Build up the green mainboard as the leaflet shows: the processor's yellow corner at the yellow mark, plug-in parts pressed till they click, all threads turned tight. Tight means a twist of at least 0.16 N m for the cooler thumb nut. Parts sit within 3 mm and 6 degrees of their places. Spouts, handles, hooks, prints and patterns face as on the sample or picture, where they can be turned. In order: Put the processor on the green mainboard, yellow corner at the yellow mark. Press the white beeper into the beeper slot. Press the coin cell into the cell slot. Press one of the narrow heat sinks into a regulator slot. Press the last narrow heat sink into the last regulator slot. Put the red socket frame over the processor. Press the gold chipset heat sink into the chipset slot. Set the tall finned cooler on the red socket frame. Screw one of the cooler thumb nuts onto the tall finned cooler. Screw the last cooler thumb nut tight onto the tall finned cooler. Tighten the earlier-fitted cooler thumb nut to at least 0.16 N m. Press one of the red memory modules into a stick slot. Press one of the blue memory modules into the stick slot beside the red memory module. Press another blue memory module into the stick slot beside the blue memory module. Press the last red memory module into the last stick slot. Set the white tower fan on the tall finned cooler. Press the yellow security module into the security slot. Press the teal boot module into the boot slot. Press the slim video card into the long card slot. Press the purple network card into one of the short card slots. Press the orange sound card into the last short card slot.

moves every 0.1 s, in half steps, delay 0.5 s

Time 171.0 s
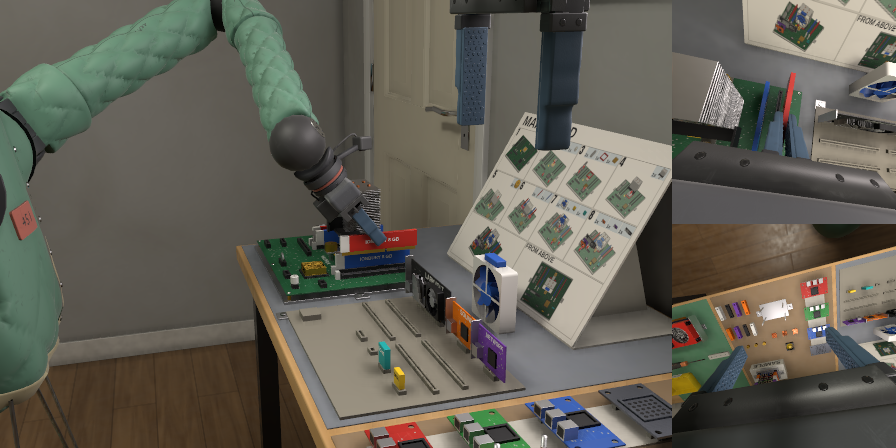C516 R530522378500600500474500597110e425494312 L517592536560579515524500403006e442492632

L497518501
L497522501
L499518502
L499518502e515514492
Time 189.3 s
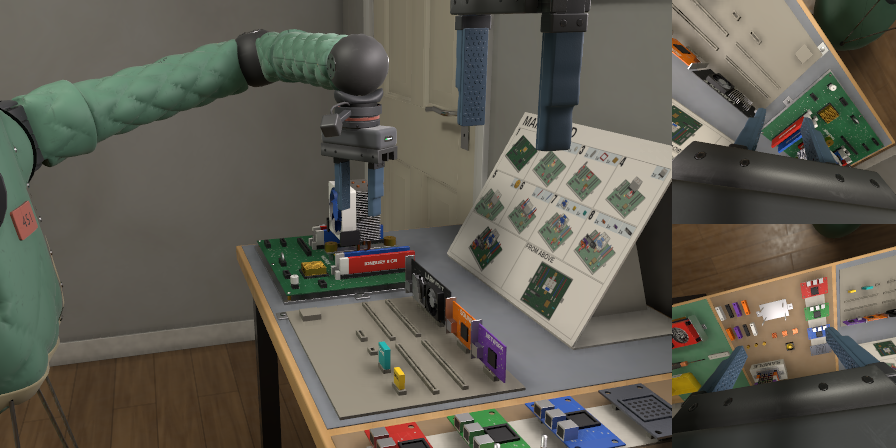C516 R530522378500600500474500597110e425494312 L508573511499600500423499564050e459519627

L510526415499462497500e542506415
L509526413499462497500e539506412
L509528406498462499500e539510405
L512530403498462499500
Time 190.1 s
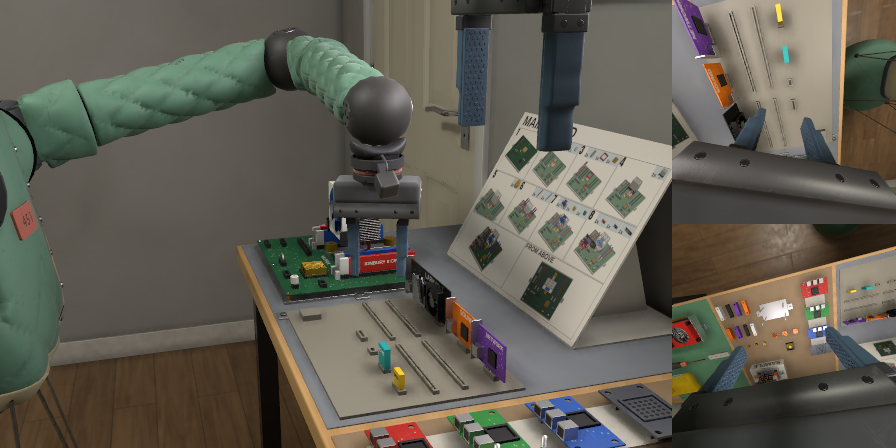C516 R530522377500600500474500597110e425493312 L513585474500600500401500512050e477518595

L503522465499486497500
L500508487
hold
hold
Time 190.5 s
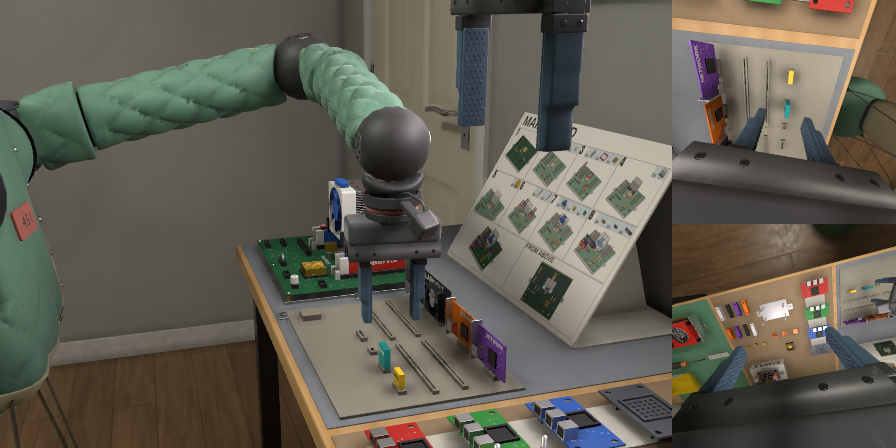C516 R530522377500600500474500597110e425493312 L516592453499600500401499485050e484520574

L497500501500502500472
L497512501
L497524501
L497528501
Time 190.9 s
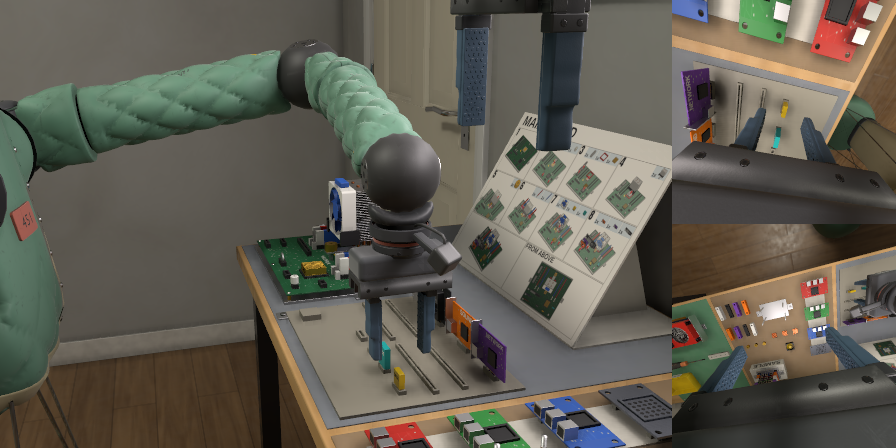C516 R530522378500600500474500597110e425493312 L517597443500600500404500474050e486523564

L497524501
L497522501
L497520501
L497510501
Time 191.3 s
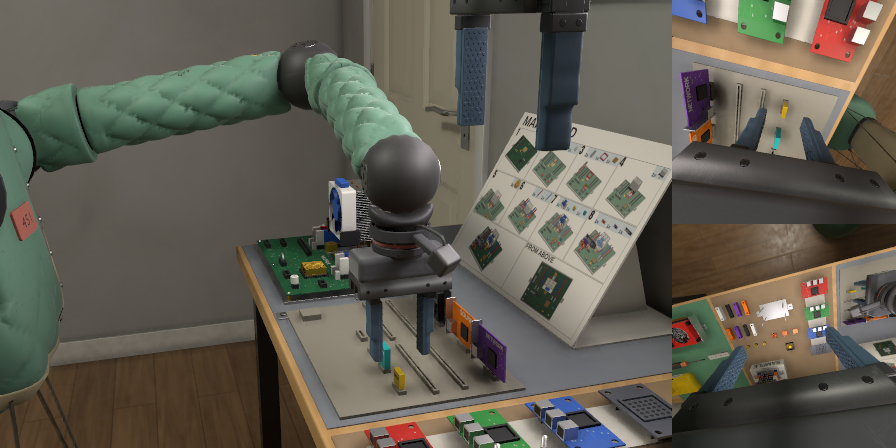C516 R530522377500600500474500597110e425493312 L517598443500600500403500474037e486523564

L497502501
hold
hold
L497496501500500500478
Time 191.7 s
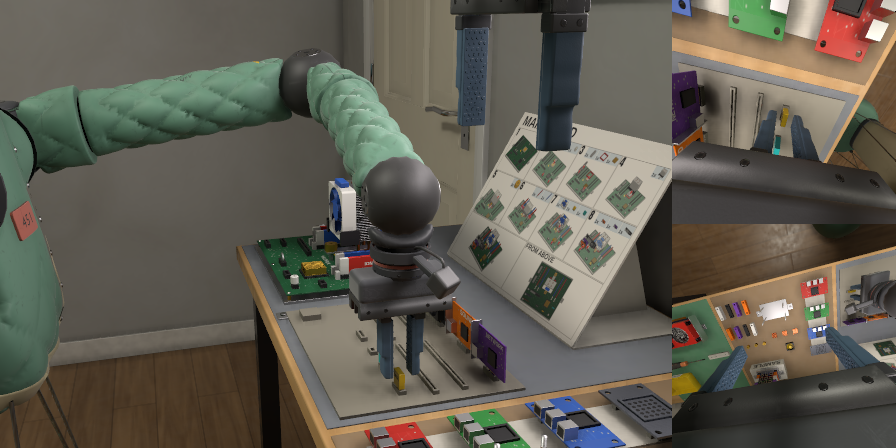C516 R530522378500600500474500597110e425493312 L517604443500600500403500474022e487527564

hold
hold
hold
L497482503
L496454505
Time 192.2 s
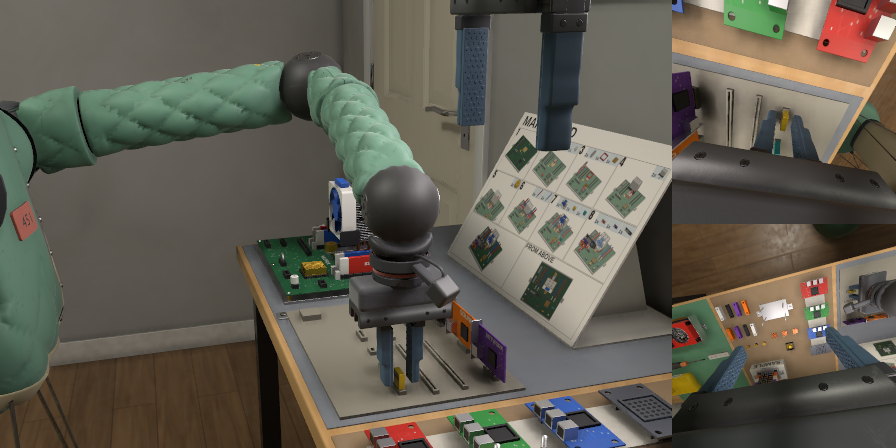C516 R530522377500600500474500597110e425493312 L517606443500600500403500474022e487528564

L488434525
L474430557
L462448587e478472581
L456470604e474482595
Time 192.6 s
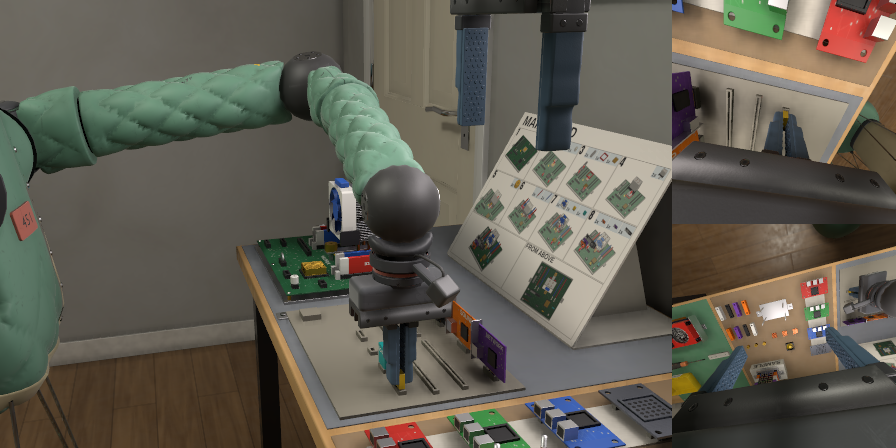C516 R530522377500600500474500597110e425493312 L517606443500600500403500474006e487528564

L452486611e470494600
L450498610e468502599
L451504606e465506598
L453506609e460508600
